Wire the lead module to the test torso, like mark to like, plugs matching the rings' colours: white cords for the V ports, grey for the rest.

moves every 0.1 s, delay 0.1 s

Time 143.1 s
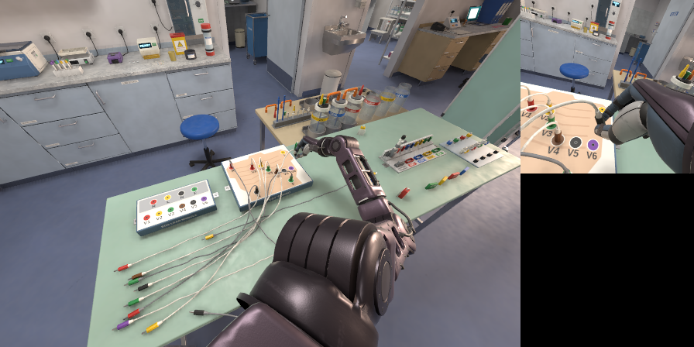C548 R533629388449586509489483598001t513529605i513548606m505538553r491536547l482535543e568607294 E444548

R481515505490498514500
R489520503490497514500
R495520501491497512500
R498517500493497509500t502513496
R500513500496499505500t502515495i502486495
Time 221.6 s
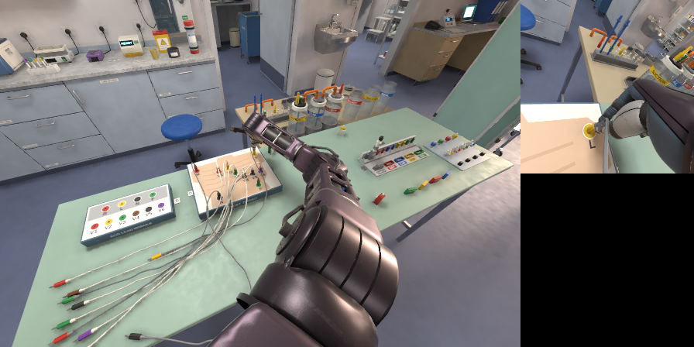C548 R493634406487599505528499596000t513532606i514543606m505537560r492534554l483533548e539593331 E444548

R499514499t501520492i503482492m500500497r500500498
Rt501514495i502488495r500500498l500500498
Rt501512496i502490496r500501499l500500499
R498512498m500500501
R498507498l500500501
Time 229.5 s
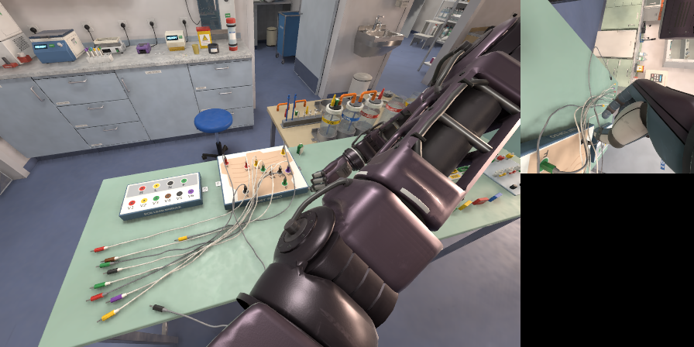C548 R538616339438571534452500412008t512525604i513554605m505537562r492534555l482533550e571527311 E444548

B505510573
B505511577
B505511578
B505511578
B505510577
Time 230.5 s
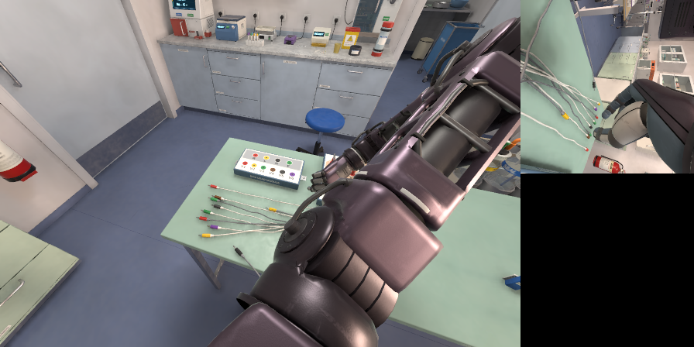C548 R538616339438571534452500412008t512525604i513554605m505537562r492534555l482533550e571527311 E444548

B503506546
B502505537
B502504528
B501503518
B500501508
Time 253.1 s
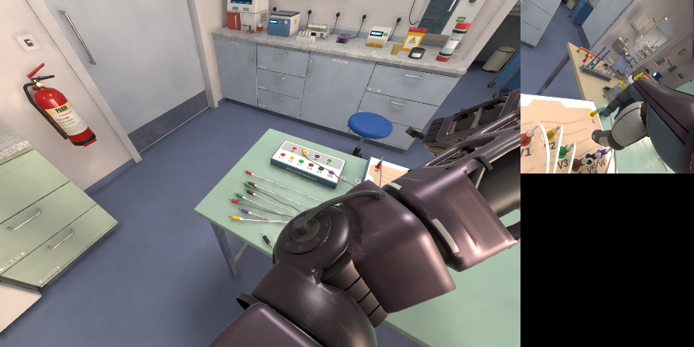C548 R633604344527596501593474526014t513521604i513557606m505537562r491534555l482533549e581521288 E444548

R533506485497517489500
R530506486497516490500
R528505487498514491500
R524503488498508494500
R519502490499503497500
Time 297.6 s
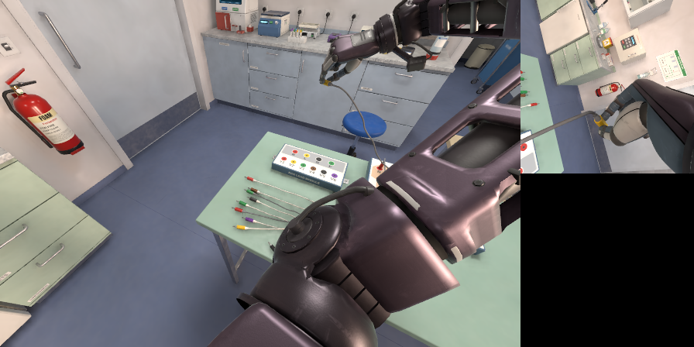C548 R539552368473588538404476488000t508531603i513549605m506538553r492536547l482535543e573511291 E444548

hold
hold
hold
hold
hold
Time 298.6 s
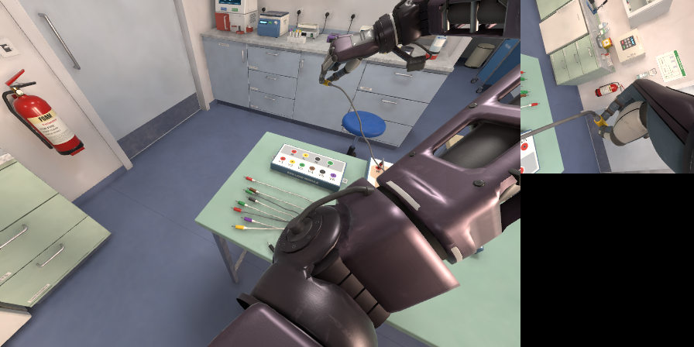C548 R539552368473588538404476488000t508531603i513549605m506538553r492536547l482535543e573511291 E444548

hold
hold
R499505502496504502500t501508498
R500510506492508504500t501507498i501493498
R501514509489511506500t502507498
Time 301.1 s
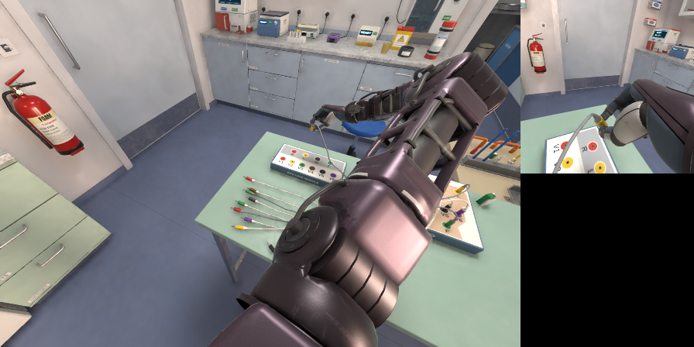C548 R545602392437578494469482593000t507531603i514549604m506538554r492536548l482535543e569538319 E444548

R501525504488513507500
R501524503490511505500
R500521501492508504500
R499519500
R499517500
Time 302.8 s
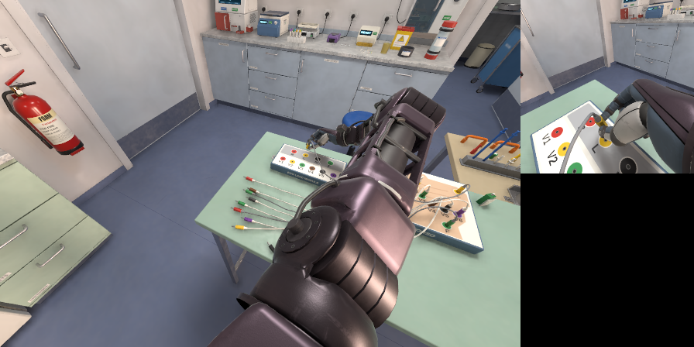C548 R546623394427568493491500600000t507531603i514549604m506538554r492536548l482535543e564552326 E444548

hold
R499493499
R499486499501499499500
R499480499504495496500
R498478497508490493500
R498477492512485491500
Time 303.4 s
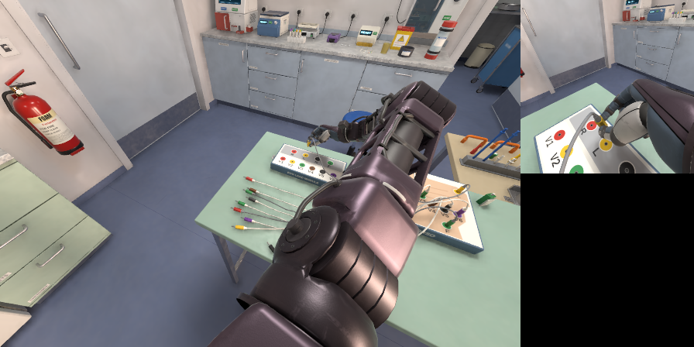C548 R546618394429570493487498599000t507531603i514549604m506538554r492536548l482535543e566548324 E444548

R498479486515481488500
R497486479518478486500
R496493473520476486500
R494497471520476486500i501494498
R493499471520476487500t502508498i501492498
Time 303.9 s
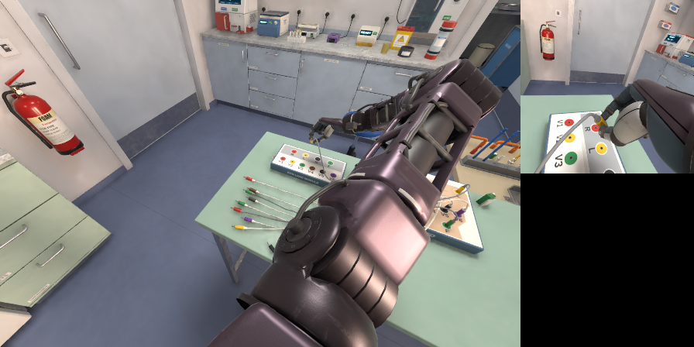C548 R546611385450586494451477584000t507531603i514549604m506538554r492536548l482535543e570539318 E444548

R491500471521476487500t501510497i501491497r500500499e513493482
R491501472521476488500t501511496i501489496m500500499
R491505472521476488500t502513496i502488495
R491510474521476489500t503514495i502486494
R491516477522475490500
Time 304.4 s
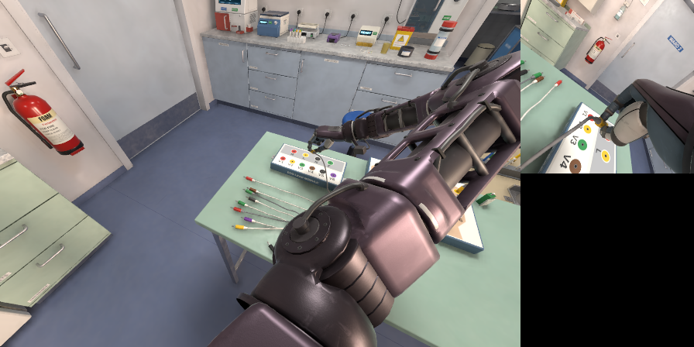C548 R543611371471595513415468542000t505532603i514548604m506538553r492536547l482535543e577534308 E444548

R492520480522475490500
R493522482522475490500t505510497i502489496
R493523484523476491500t506512496i502488495
R494524486522476492500t506510497i502490496
R495523488521477493500t506509498i501491497
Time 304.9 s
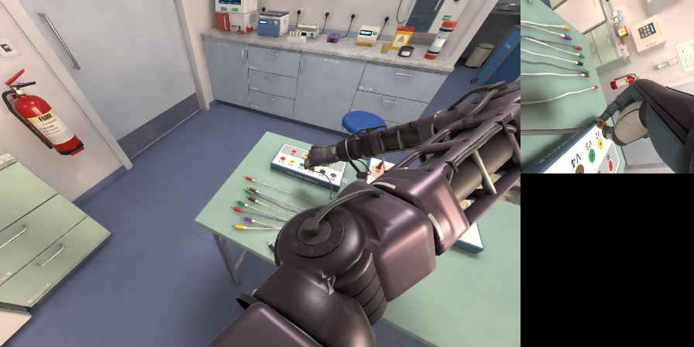C548 R539622361475588541403479487000t503532602i514547604m506538553r492536547l482535543e582540303 E444548

R496521490520479494500t506507499i501493498
R496518491516483495500t507506499i501495498
R496515492511488497500t506505499i501496498
R496514493506493498500m500500501
R498516496503497499500r500500501
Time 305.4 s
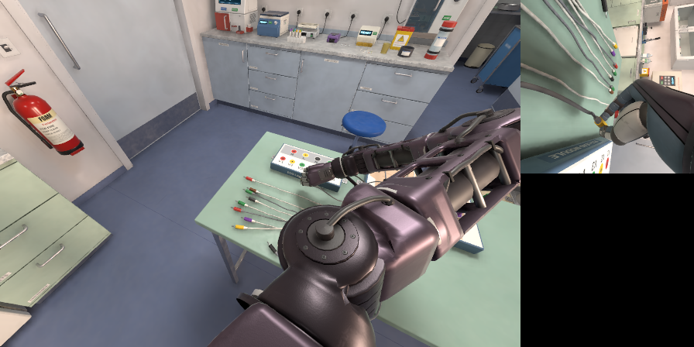C548 R537633356466574557413498451000t507531603i514548605m506538553r492536547l482535543e584549302 E444548

R499518499
R499516500
R499511500t502504499i501496499
R499506500t500501500i500498500
Rt500499500i500501500
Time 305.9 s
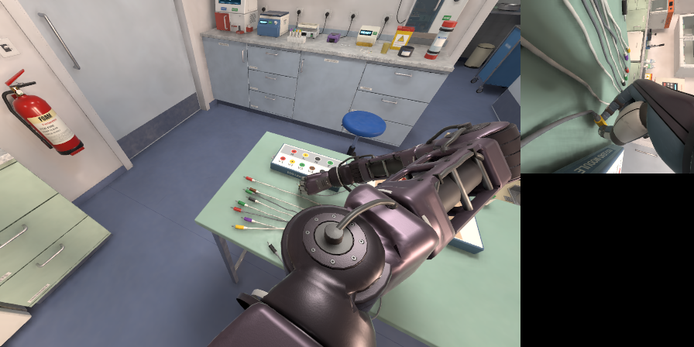C548 R537641356464573559414500448000t508531603i514549605m506538553r492536548l482535543e583555304 E444548

Rt500497500i500503500
Rt500496500i500505500
Rt500496500
Rt502495500i499502500m500499503r500499502l500499502
Rt504496501i499501500m500500505r500499504
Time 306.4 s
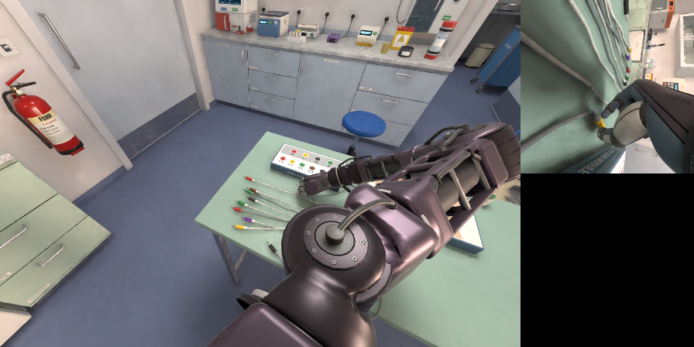C548 R537641356465573558414500448007t507527604i514554605m506538553r492536548l482535543e583556305 E444548

R499498499t504497501i499501500r500499503l501498505
R499490499m499500502l500500503
R499482499501500500500t502501500m499499505r500499504l501499505
R500481497502500501500t502507499i500495499m500499504l500500502
R501484496503499502500t501502500i500498500l501499502e506494488
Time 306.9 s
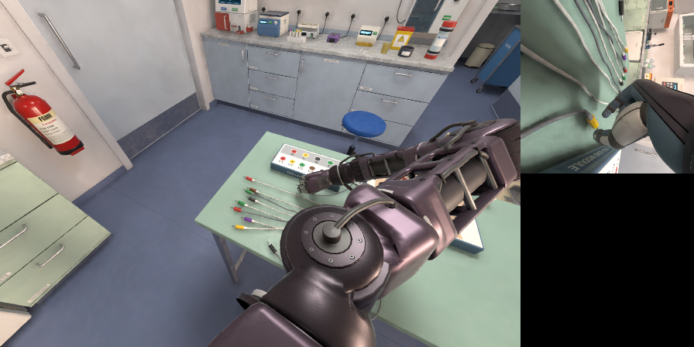C548 R537637355465573559414500449011t511523605i513555605m505537559r492534552l482534548e584553303 E444548

R501490497t501506499i500496499m500500501e504498492
R499497499500500500500t500499500i500502500r500500501e501500498
Rt500498500i500501500
Ri500502501
hold
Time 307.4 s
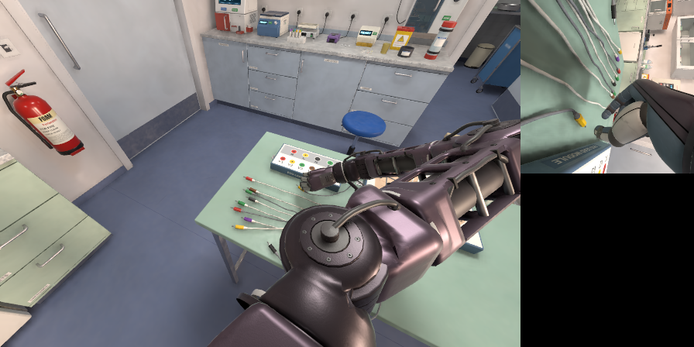C548 R538633355463571560415500448006t512527604i513553605m505536562r492534555l482533550e585551300 E444548

hold
R498507502500494500500
R498515505500488500500
R498517506500487500500
R498516504500488500500
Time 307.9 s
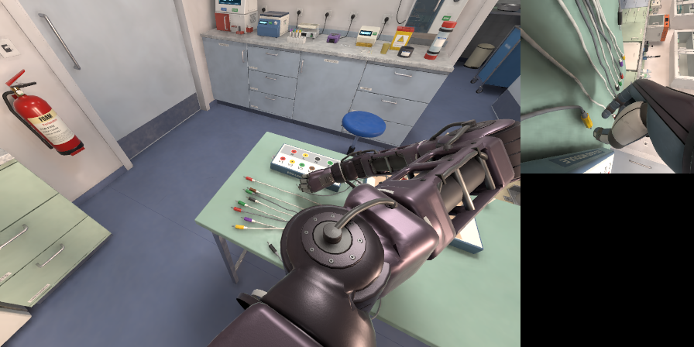C548 R537637356457571556421500439008t512525604i513554605m505536562r492534556l482533550e583554304 E444548

R499512501500493500500
R499508500
R499504499
R499501499500500499500
hold
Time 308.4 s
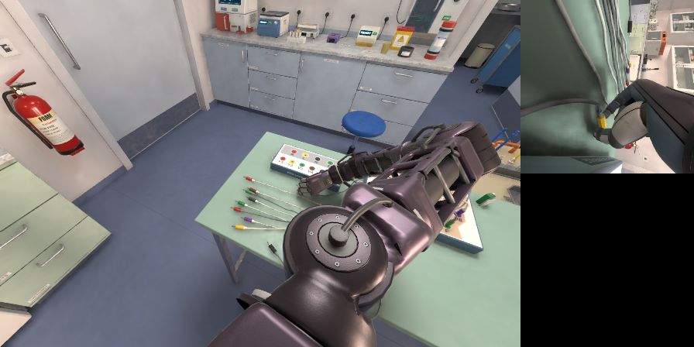C548 R537642357452571552426499432008t512525604i513554605m505536562r492534556l482533550e580559310 E444548

Rt500504500i500495500
hold
Rt500504500i500495500
Rt500504501i501494500
Rt500504500i501493499
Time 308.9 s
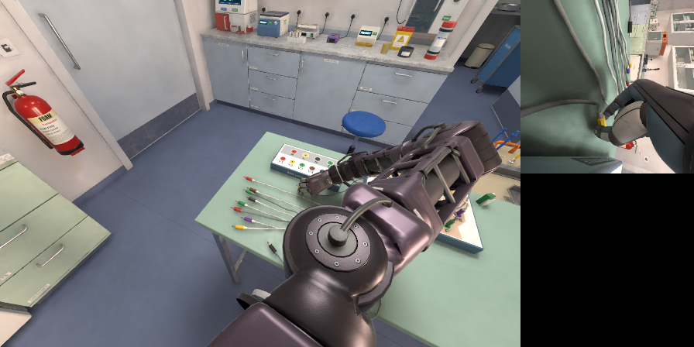C548 R537642356452571552427500432003t512528604i513551606m505536562r492534556l482533550e580558310 E444548

Rt501501500i501496499
Rt501506498i501492497m500500499r500500499l500500499
Rt501510496i502488495m500500497r500500497l500500498
R499500500
R499495500t501512496i502488496m500500497l501500498
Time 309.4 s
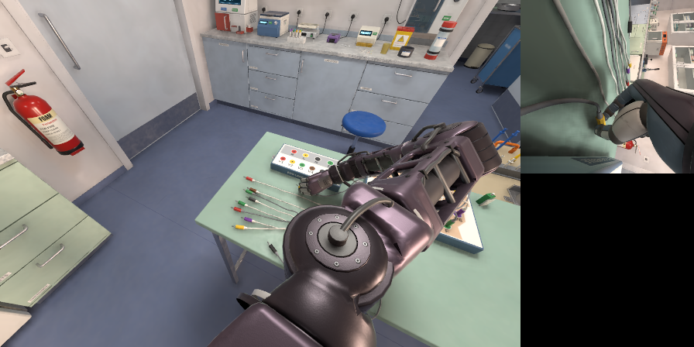C548 R537642357452571552427500432001t513529604i513549606m505537560r492534554l482533549e580558310 E444548

R499488500t501510497i502490497m500500497r500500498l501500498
R499480500t501507498i501494498r500500498
R498477499t501506499i501494499m500500497r500500498l500500498
R498484499r500501498l500501499
Rm500500499
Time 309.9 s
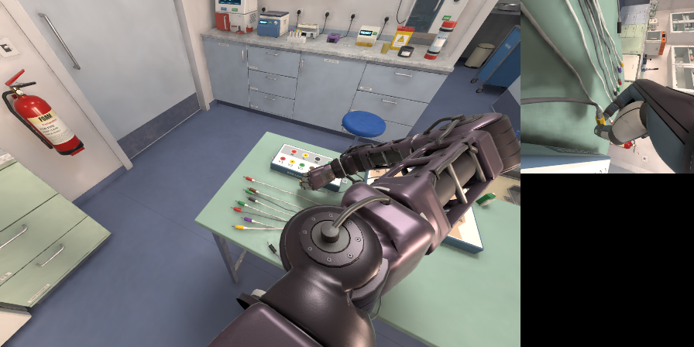C548 R537634356452571552426500432002t513529605i513549606m505537556r492533551l483533546e581553307 E444548

R499499500l500501500
Rm500500501
Rr500501500
hold
R499496501499501500500t501509497i502490497
R500491503497503500500t501510496i502490496m500501498r499501499l500501499
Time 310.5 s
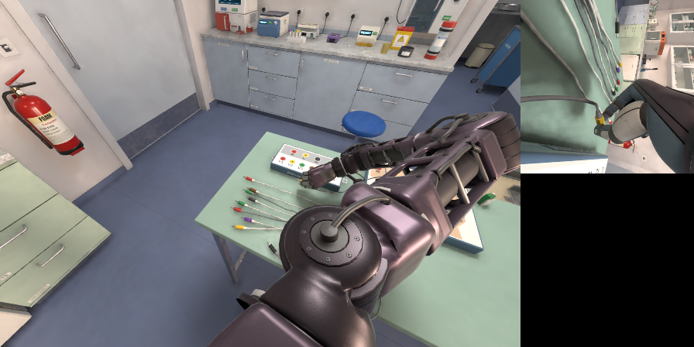C548 R537634356452571552426500432002t513529605i513549606m505537557r492535550l482534546e582552307 E444548

R501486506493507500500t501512496i502488496r499501498l500500498
R501482508489512501500m500500498
R501479509485518501500t501511497m500500498r500500498l500500498
R502477510480522502500
R503475512477524503500
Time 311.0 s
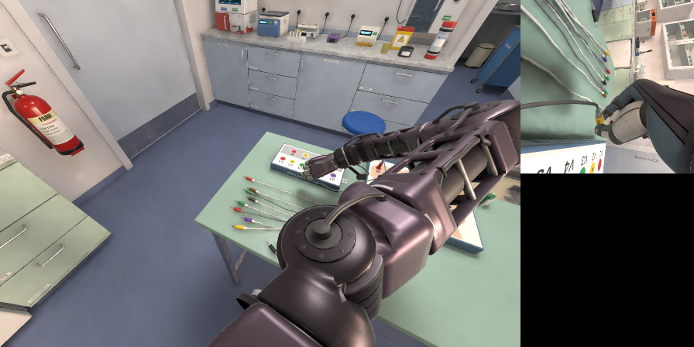C548 R538626360460579547416489447001t512529604i514549606m505537554r491536548l482534544e581547306 E444548

R503475514477526504500
R503477517477526505500
R504479518477526506500
R505483521477526507500
R506488524477526507500
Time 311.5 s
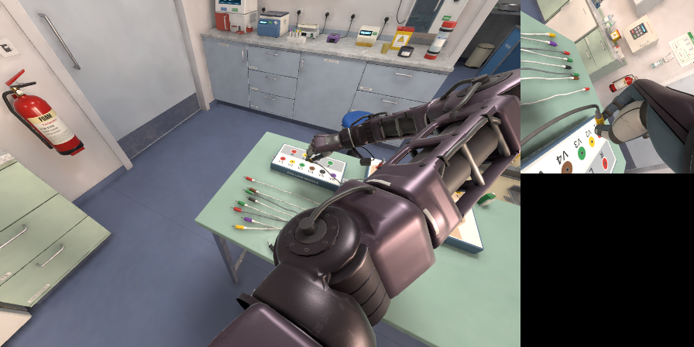C548 R541614368471592525405470501001t512529605i515548606m505537553r492535547l482534543e578538308 E444548

R506493526478526508500t503512496l500501500
R506497527478526509500t503514496i501486495r500501499
R505499527478525510500t503516495i501484494
R505500526479525511500t503518494i502482493
R504501526479526511500t503519492i504480491
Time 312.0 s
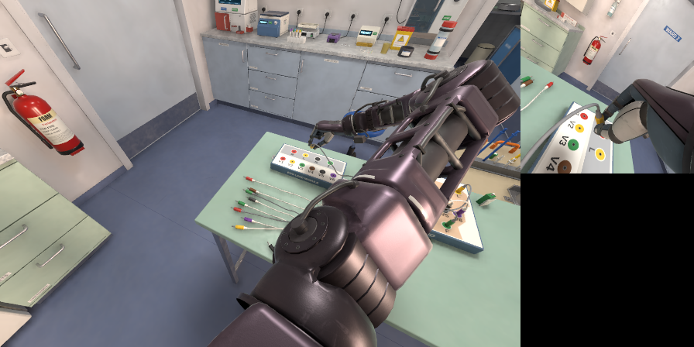C548 R545611381462593500424469557001t513530605i513549606m505537553r492536547l482535543e572539316 E444548

R502502526479526512500t503521491i504478490
R500507522480526512500
R499514515481525513500i504479491
R500518507483523512500
R500518502486519510500t502518493i502481492
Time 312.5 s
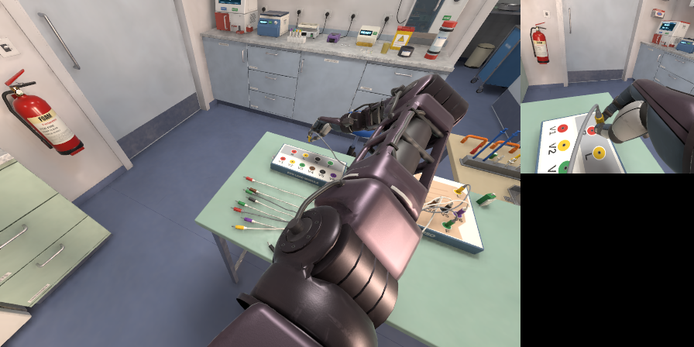C548 R546614393439579490467486593000t513530605i514548606m505537553r492536547l482535543e566547323 E444548

R500516500490515508500t501512496i502487495m500501499
R499514499494510505500t501510497i500488496
R499511499497505503500t504510497i498488495
R498509499i501488496
R499505499
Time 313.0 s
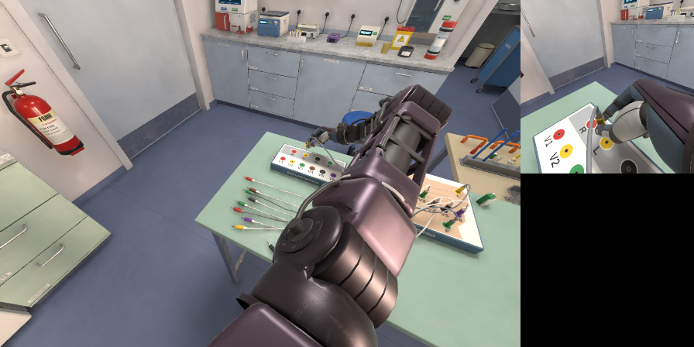C548 R546622394427568493491500600002t512530605i513549606m505538552r492536547l482535543e565551325 E444548

hold
hold
hold
R498503500500497498500t501512496
R498506500500493498500
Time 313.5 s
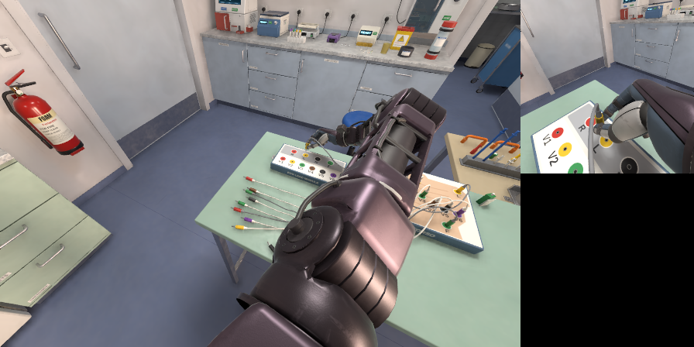C548 R546623394427568493491500600002t514529605i514549606m505538552r492536547l482535543e565552325 E444548

R498507500500492498500i501487496
R499506500500492498500
R498503499501495498500
hold
hold
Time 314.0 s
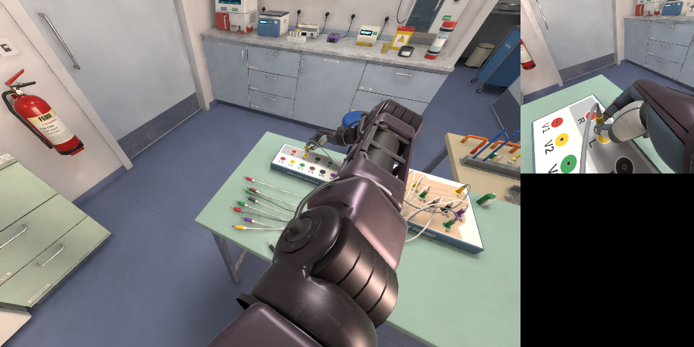C548 R546627394431571485479500598002t514529605i513548607m505538552r492536547l482535543e561559328 E444548

hold
R501503500
R502506501
R500506501
R499505500
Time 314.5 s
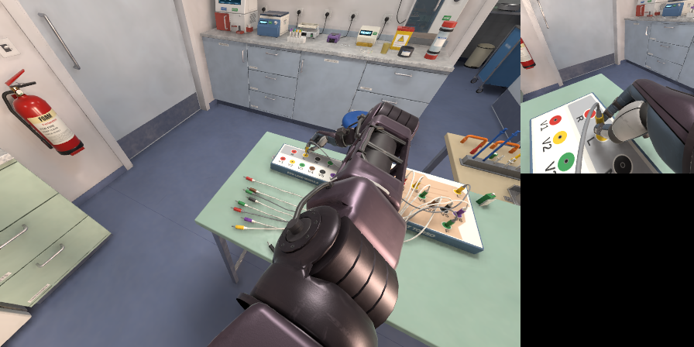C548 R547628394431571485479500598002t514529605i513548607m505538552r492536547l482535543e560561329 E444548

R499504499
R498503498
R498502498
Rt500514495i503485494
Rt500517494i503482493
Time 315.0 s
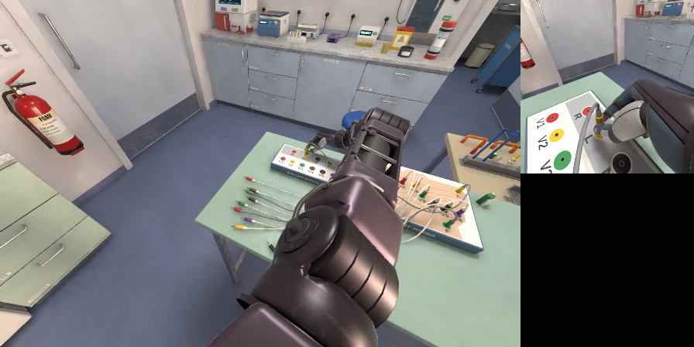C548 R547630395431571485479500598001t514530605i513548607m505538552r492536547l482535543e559563330 E444548

Rt501519493i504481492
Rt501521491i504479490
Rt502524489i505476488
R499502499
R499503499t501523490
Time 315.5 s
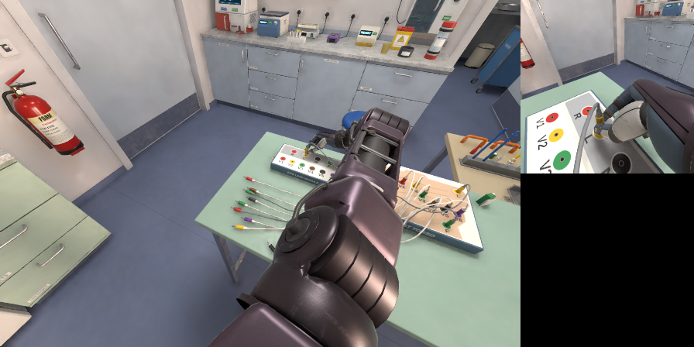C548 R547630395431571485479500598000t514530605i513548606m505538552r492536547l482535543e559564330 E444548

R498503498
hold
hold
hold
R497499499
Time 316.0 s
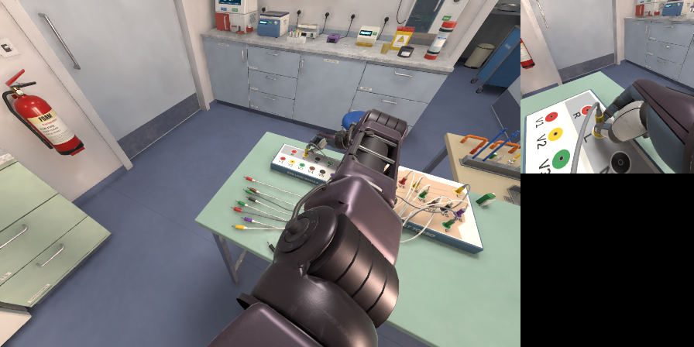C548 R547631395431571485479500598000t514530604i513548606m505538552r492536547l482535543e558564330 E444548

R497496499
R498494498
R499493498t500516494i503482493
Rt499511496i502487495
R498497499t500511496
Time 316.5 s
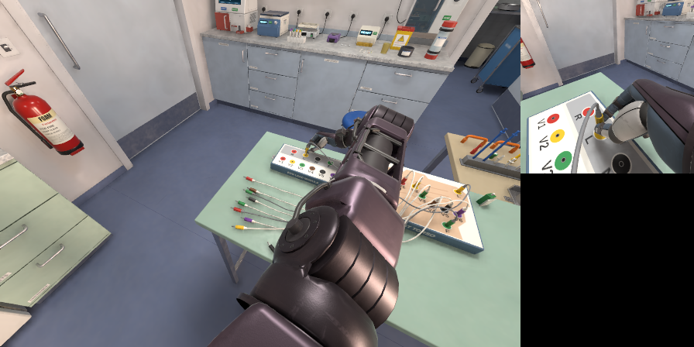C548 R547629394431571485479500598000t513530604i514548606m505538552r492536547l482535543e559562329 E444548

Rt503511497
Rt505512497
Rt505513496i502488496
hold
hold
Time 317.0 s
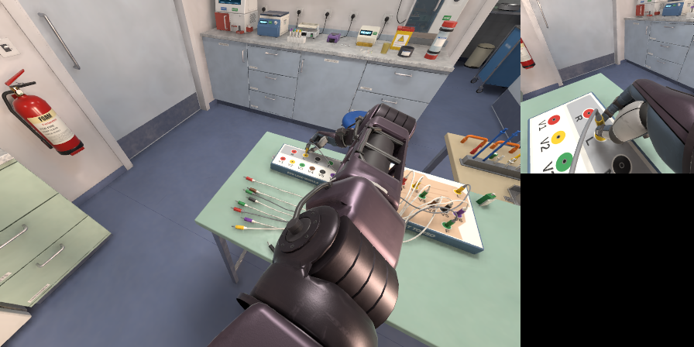C548 R547628395431571485479500598002t511529605i513548606m505538552r492536547l482535543e560561329 E444548

hold
hold
hold
R498500499496500498500
R497501500492500495500
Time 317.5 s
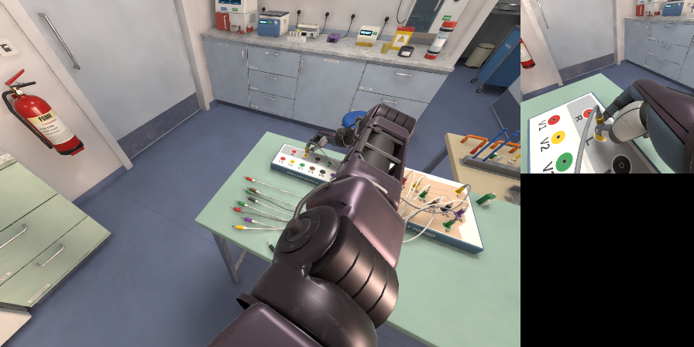C548 R547628395431571485479500598001t512530605i513549606m505538552r492536547l482535543e560561329 E444548

R496501501490500493500
R497500501491500493500
R498501500494500496500
R499503499
R499504498
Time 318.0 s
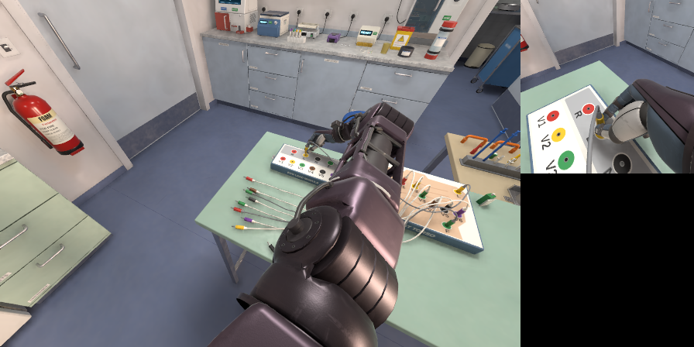C548 R546629395438574474479516597001t512530605i513549606m505538552r492536547l482535543e559562330 E444548

R498503498i503486495
Rt503515495i503484494
R498502498t503517493i503482492
Rt502520492i502480491
Rt503522491i503478490
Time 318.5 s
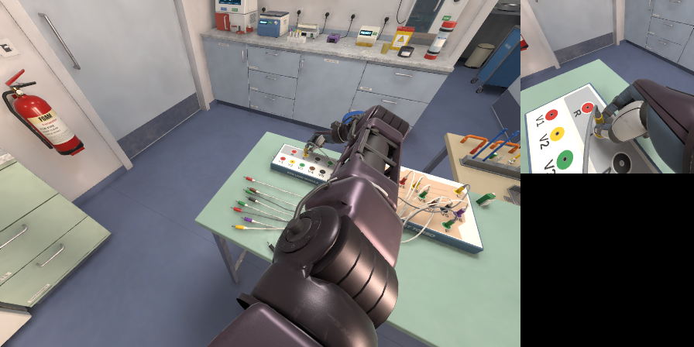C548 R546630395438574474480516597001t513530605i515548606m505538552r492536547l482535543e558563330 E444548

Rt503524489i504477489
hold
R498503498
R498504498t503523490
hold
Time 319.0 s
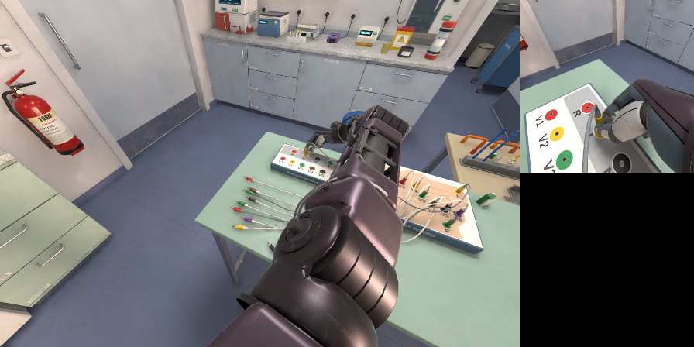C548 R546630395438574474480516597000t514530604i514548606m505538552r492536547l482535543e558563330 E444548

hold
R498500498
R498496498
R498494498
R498493498t502520492i504480491
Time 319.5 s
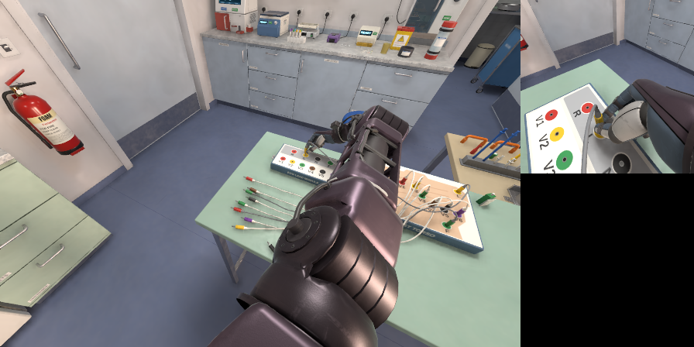C548 R546630395438574474479516596000t513530604i514548606m505538552r492536547l482535543e558563330 E444548

R498495498t501514495i502486495
Rt501511496i502488496
hold
hold
hold
